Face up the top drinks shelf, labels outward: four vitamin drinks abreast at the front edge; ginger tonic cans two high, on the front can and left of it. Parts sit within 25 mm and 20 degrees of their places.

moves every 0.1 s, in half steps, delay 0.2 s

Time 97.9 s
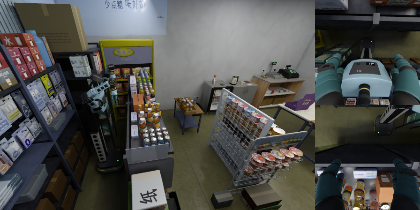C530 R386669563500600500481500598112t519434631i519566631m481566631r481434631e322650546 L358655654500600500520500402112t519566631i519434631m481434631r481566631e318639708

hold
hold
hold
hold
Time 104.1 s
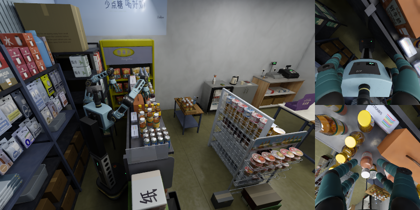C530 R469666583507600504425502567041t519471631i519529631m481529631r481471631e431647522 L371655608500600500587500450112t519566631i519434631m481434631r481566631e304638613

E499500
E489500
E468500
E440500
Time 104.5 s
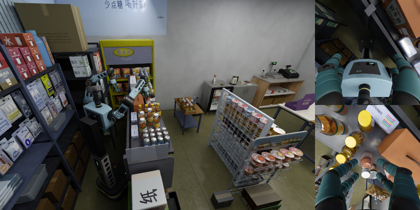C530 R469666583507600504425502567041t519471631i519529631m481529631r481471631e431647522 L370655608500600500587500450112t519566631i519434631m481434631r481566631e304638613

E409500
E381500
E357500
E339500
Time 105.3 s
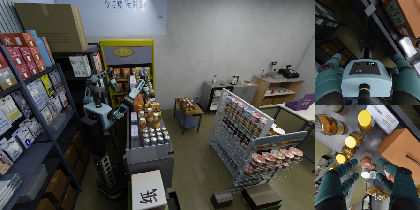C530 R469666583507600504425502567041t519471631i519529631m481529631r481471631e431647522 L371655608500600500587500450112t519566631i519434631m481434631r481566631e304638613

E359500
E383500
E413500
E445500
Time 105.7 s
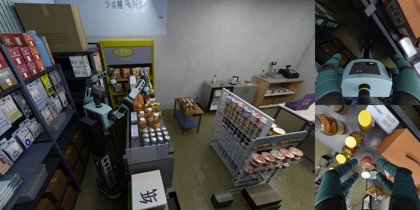C530 R469666583507600504425502567041t519471631i519529631m481529631r481471631e431647522 L371655608500600500587500450112t519566631i519434631m481434631r481566631e304638613

hold
hold
hold
hold
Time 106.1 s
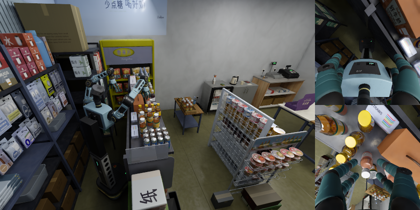C530 R469666583507600504425502567041t519471631i519529631m481529631r481471631e431647522 L371655608500600500587500450112t519566631i519434631m481434631r481566631e304638613

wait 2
R506506511500510502500
R518516527499522504500
R537532554499540506500e525508564
R548544572499552508500e536520586
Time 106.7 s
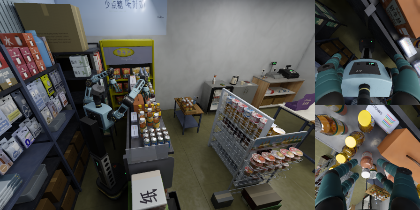C530 R469667583506600504426502567041t519471631i519529631m481529631r481471631e431647522 L371655608500600500587500450112t519566631i519434631m481434631r481566631e304638613

R548544572497552508500e538526586
R540536558497542506500e528524573
R523522534500526502500e516514545
hold
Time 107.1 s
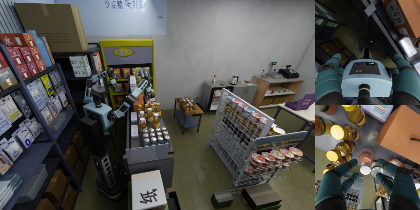C530 R476672593503600502444500583041t519471631i519529631m481529631r481471631e435649534 L371655608500600500587500450112t519566631i519434631m481434631r481566631e304638613

hold
hold
R494498499500500500500
hold
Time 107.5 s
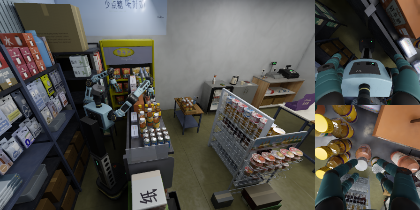C530 R479675597502600501454500589041t519471631i519529631m481529631r481471631e437651539 L371655609500600500587500450112t519566631i519434631m481434631r481566631e304638613

hold
hold
R499494492
R503490482502500498500
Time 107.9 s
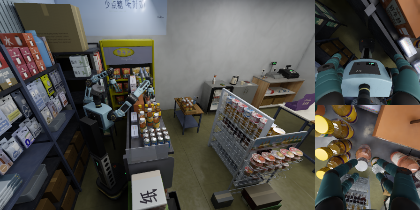C530 R479675597501600501454500589041t519471631i519529631m481529631r481471631e437651540 L371655608500600500587500450112t519566631i519434631m481434631r481566631e304638613

R505488477
R507488479
R504492484500502498500
hold
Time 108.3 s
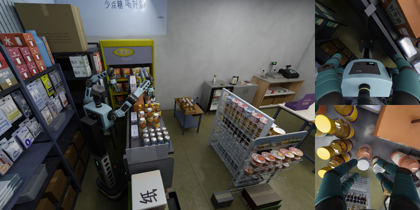C530 R480674595502600502454499589041t519471631i519529631m481529631r481471631e437651538 L371655608500600500587500450112t519566631i519434631m481434631r481566631e304638613

hold
R496498499
hold
hold
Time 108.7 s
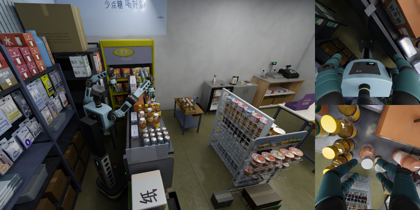C530 R481674594503600502455500589041t519471631i519529631m481529631r481471631e437651538 L371655609500600500587500450112t519566631i519434631m481434631r481566631e304638613

R494508497t500505500i500495500m500495500r500505500
R495520495500500502500
R495536495t500505500i500495500m500495500r500505500
R495542495497500504500t500505500i500495500m500495500r500505500
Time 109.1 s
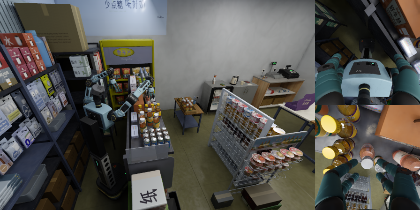C530 R481674594503600502455500589040t519472631i519528631m481528631r481472631e437651538 L371655608500600500587500450112t519566631i519434631m481434631r481566631e304638613

R494536497t500504500i500495500m500495500r500505500
R494522497t500504500i500495500m500495500r500505500
R494510499500500502500t500504500i500495500m500495500r500505500
Rt500504500i500496500m500496500r500504500
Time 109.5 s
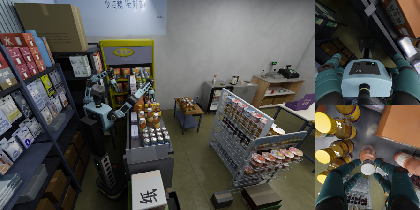C530 R481680593501600501455500589025t519479631i519521631m481521631r481479631e439653534 L371655608500600500587500450112t519566631i519434631m481434631r481566631e304638613

Rt500504500i500496500m500496500r500504500
Rt500504500i500496500m500496500r500504500
Rt500504500i500496500m500496500r500504500
Rt500504500i500496500m500495500r500504500
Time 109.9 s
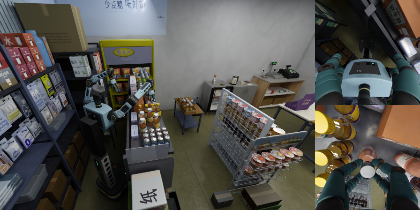C530 R481681593500600500455500589017t519484631i519516631m481516631r481484631e439653534 L371655608500600500587500450112t519566631i519434631m481434631r481566631e304638613

Rt500504500i500495500m500501500r500500501
Rt500503499i500494498m500494498r500506498
Rt500512494i500480490m500478490r500521490
Rt500517491i500473484m500471484r500528484
Ri500475486m500474486
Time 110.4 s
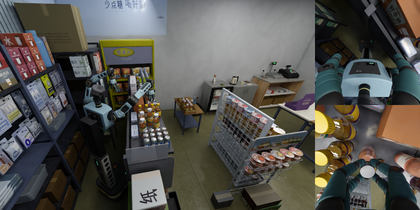C530 R481681593500600500455500589008t519488631i519512631m481513631r481487631e439653534 L371655608500600500587500450112t519566631i519434631m481434631r481566631e304638613

Rr500525486
R494490497t499512494i500478487
R494484497
R494478499
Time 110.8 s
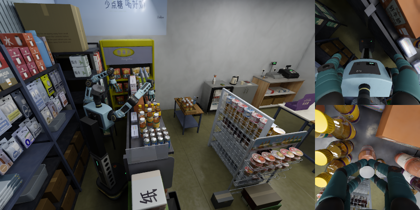C530 R481682593500600501455500589000t520493628i519508629m481510630r481489630e439653534 L371655608500600500587500450112t519566631i519434631m481434631r481566631e304638613

R494476499t499513493i500475485m500473484r500528483
hold
R494484499t499515491i500472481m500470480r500531480
Rt499517489i500469478m500468477r500534476
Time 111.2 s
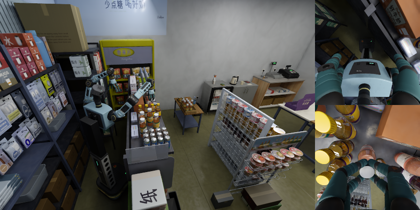C530 R481680593500600501455499589000t520493628i519508629m481510630r481489630e439652535 L371655608500600500587500450112t519566631i519434631m481434631r481566631e304638613

hold
R494494497t498516491i500470479
hold
R486496496
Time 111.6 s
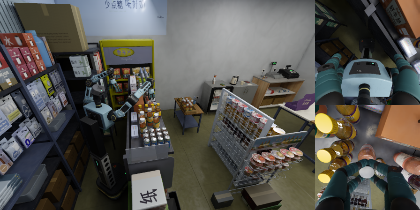C530 R481678593500600500455500589000t520495627i519508629m481509630r481489630e438652536 L371655608500600500587500450112t519566631i519434631m481434631r481566631e304638613

R475496494501500496500
R459498492503500494500
R447500488503500494500
R445506488505498495500
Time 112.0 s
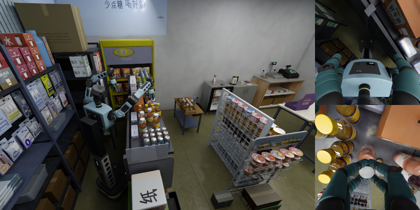C530 R480678593500600501455500589000t520495627i519508629m481509629r481489630e438652535 L371655609500600500587500450112t519566631i519434631m481434631r481566631e304638613

R457510490
R473514494
R486512498500500500500
R494508499
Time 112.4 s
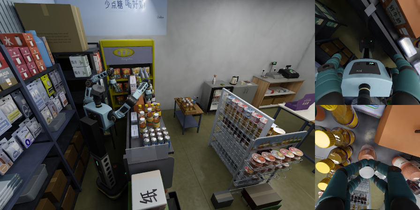C530 R473680592504600503454499589000t520495627i519508629m481509629r481489630e436651527 L371655608500600500587500450112t519566631i519434631m481434631r481566631e304638613

hold
hold
hold
hold
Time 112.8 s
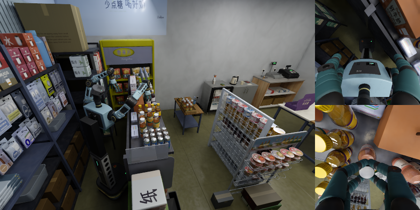C530 R472682592504600503454499589000t520495627i519508629m481509629r481489630e437651525 L371655609500600500587500450112t519566631i519434631m481434631r481566631e304638613

hold
R496500499t499515491m500469478r500533477
Rt499505497i500482489m500480488r500523487
Rt499486503i500506500m500504499r500498498
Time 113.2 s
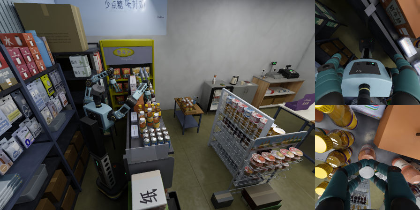C530 R472682592504600503454499589000t520495627i519508629m481509629r481489630e437651525 L371655608500600500587500450112t519566631i519434631m481434631r481566631e304638613

Rt499474504i500524502m500523502r500480501
Rt499473503i500528502m500526501r500477500
Rt499479501i500525501m500524500r500478500
R496498497t499492500i500511500m500511500r500490500
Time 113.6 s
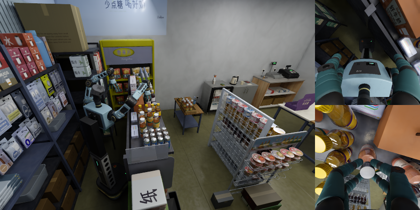C530 R472682592504600503454499589026t520477631i519519630m481520631r481479631e437651525 L371655609500600500587500450112t519566631i519434631m481434631r481566631e304638613

Rt499499500i500502500m500502500r500498500
hold
Rt500501500
hold
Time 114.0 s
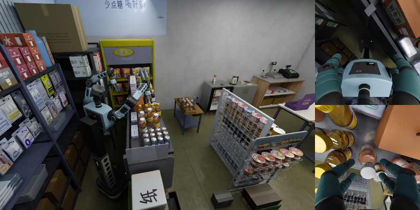C530 R472682592504600503454499589053t518465631i519535631m481535631r481465631e437651525 L371655608500600500587500450112t519566631i519434631m481434631r481566631e304638613

hold
hold
R496494497
R496488497e503502505
R497468493500502500500e499498510
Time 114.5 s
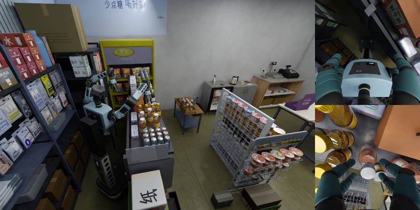C530 R472682592504600503454499589052t518466631i519534631m481535631r481466631e437651525 L371655608500600500587500450112t519566631i519434631m481434631r481566631e304638613

R500448484500504500500
R507436454498510500500
R513438421498518500500
R517456385498528500500
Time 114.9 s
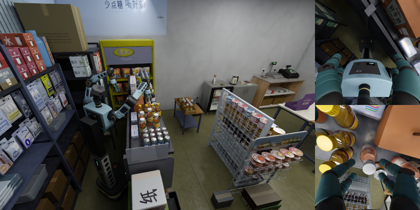C530 R472677590504600503455499589052t518466631i519534631m481535631r481466631e437651526 L371655608500600500587500450112t519566631i519434631m481434631r481566631e304638613

R518478359500538500500
R517496343500544500500
R517506339500546500500e474524397
R515510341498546500500e459516407
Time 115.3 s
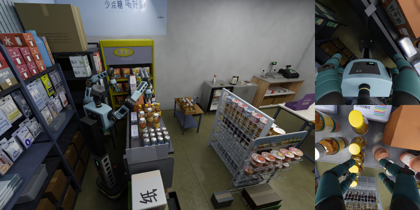C530 R476670573504600502469499595052t518466631i519534631m481534631r481466631e435651519 L371655609500600500587500450112t519566631i519434631m481434631r481566631e304638613

R512510350498546502500e449508420
R506508374498540502500e456506439
R504506406498532502500e466504459
R502504442
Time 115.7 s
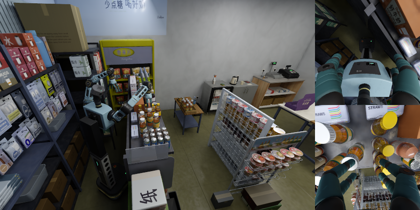C530 R479672548504600502494498600052t518466631i519534631m481534631r481466631e430655503 L371655608500600500587500450112t519566631i519434631m481434631r481566631e304639613

R500502470498510500500
hold
R496500497498502500500
hold
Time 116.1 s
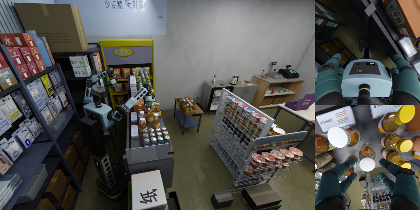C530 R480672538504600501505499600052t518466631i519534631m481534631r481466631e426656497 L371655608500600500587500450112t519566631i519434631m481434631r481566631e304639613

hold
R494508499t500505500i500495500m500495500r500505500
R496520499
R496536499499500504500t500505500i500495500m500495500r500505500
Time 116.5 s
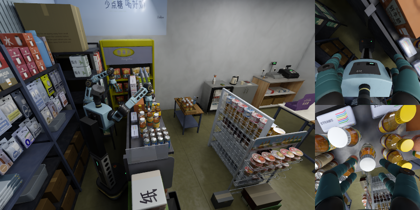C530 R480672539504600500506500600052t518466631i519534631m481534631r481466631e425655497 L371655608500600500587500450112t519566631i519434631m481434631r481566631e304639613

R496546501499500506500t500505500i500495500m500495500r500505500
R496542501499500506500t500505500i500495500m500495500r500505500
R496528499t500505500i500495500m500495500r500505500
R496514499t500505500i500495500m500495500r500505500
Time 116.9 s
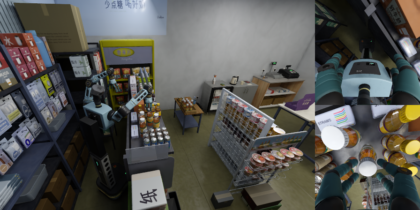C530 R480678539502600500506500600039t518473631i519528631m481528631r481472631e426657496 L371655608500600500587500450112t519566631i519434631m481434631r481566631e304639613

R496504499500500502500t500505500i500495500m500495500r500505500
Rt500505500i500496500m500495500r500505500
Rt500505500i500496500m500495500r500505500
Rt500499500i500495500m500501500r500499500
